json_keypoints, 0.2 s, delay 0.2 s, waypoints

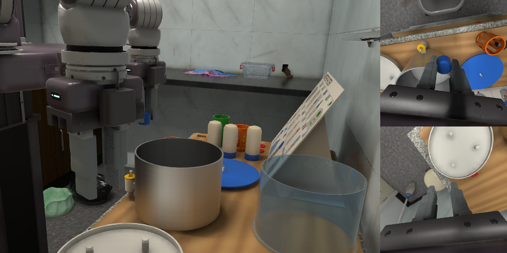R 434 -389 203, 0 0 -100, 39 92 0, 28. L 321 -23 190, 0 1 -100, 34 94 1, 26. Base. Camera 636 -704 375, -28 92 -27, 95 30 4
{"right": {"points": [433.7, -388.3, 323.1, 424.6, -410.8, 203.1, 443.5, -366.3, 203.1]}, "left": {"points": [320.5, -24.4, 310.4, 328.7, -1.3, 190.7, 313.0, -45.0, 190.2]}, "base": [0.0, 0.0, 0.000]}

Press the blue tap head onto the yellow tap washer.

{"right": {"points": [433.9, -387.7, 323.3, 424.4, -410.2, 203.3, 443.1, -365.5, 203.2]}, "left": {"points": [318.2, -72.8, 307.3, 322.1, -54.6, 187.4, 315.3, -90.0, 187.2]}, "base": [-0.1, -0.1, 0.000]}
